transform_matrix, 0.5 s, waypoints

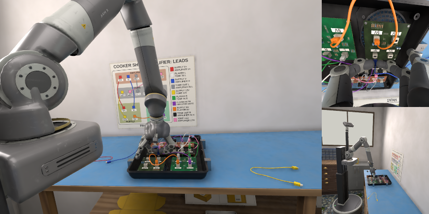R 531 -1 66, 20 17 -97, -39 92 8, 4, tips 0 -15 158, 30 95 177, 0 13 161, -30 94 176. Base. Camera -128 -424 437, 85 50 -19, 49 -87 -8
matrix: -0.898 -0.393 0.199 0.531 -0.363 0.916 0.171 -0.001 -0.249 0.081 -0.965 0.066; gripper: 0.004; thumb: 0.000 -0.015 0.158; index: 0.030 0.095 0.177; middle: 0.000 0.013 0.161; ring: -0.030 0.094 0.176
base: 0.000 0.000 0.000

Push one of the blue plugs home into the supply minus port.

matrix: -0.897 -0.400 0.189 0.531 -0.363 0.910 0.202 -0.002 -0.253 0.112 -0.961 0.056; gripper: 0.000; thumb: 0.000 -0.009 0.154; index: 0.030 0.094 0.177; middle: 0.000 0.004 0.156; ring: -0.030 0.094 0.177
